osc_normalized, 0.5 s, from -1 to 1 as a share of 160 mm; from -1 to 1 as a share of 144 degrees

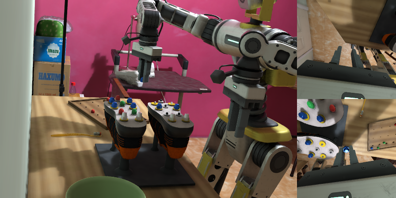R 362 -153 1038, 0 -1 -100, 28 -96 1, 16. L 330 359 1047, 0 0 -100, -14 -99 0, 30. Base. Camera 892 1043 1350, -41 -87 -28, -91 39 12

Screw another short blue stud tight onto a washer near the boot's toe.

[-0.066, 0.543, -0.098, -0.001, -0.001, 0.220, 0.80, 0.000, 0.000, 0.000, 0.000, 0.000, 0.000, 0.45, 0.000, 0.000, 0.000]
